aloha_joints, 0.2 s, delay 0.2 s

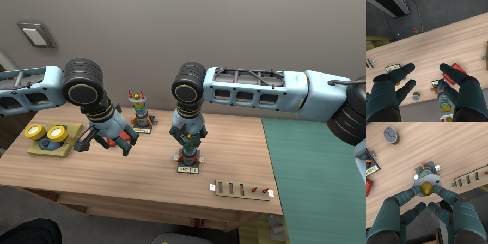R joints 91 10 -96 93 91 -84 -166, 411 43 1026, 0 0 -100, -35 -93 0, 19, tips 18 -18 131, 19 18 131, -19 9 128, -19 -10 128. L joints 102 72 -103 136 92 -86 -40, 346 232 1056, 0 0 -100, 23 97 0, 46, tips 19 31 131, 19 -31 131, -19 -31 131, -19 31 131. Torso joints 789. Base. Camera 128 14 1482, 60 9 -79, 15 -99 0
[1.784, 1.257, -1.792, 2.365, 1.601, -1.509, -0.704, 0.41, 0.019, 0.031, 0.131, 0.019, -0.031, 0.131, -0.019, -0.031, 0.131, -0.019, 0.031, 0.131, 1.595, 0.174, -1.684, 1.631, 1.586, -1.458, -2.894, 0.17, 0.018, -0.018, 0.131, 0.019, 0.018, 0.131, -0.019, 0.009, 0.128, -0.019, -0.010, 0.128, 0.789, 0.000, 0.000, 0.000]

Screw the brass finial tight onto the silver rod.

[1.784, 1.257, -1.792, 2.366, 1.601, -1.509, -0.704, 0.41, 0.019, 0.031, 0.131, 0.019, -0.031, 0.131, -0.019, -0.031, 0.131, -0.019, 0.031, 0.131, 1.587, 0.150, -1.676, 1.594, 1.584, -1.466, -2.513, 0.04, 0.018, -0.006, 0.127, 0.019, 0.000, 0.124, -0.019, 0.002, 0.125, -0.019, -0.001, 0.125, 0.789, 0.000, 0.000, 0.000]
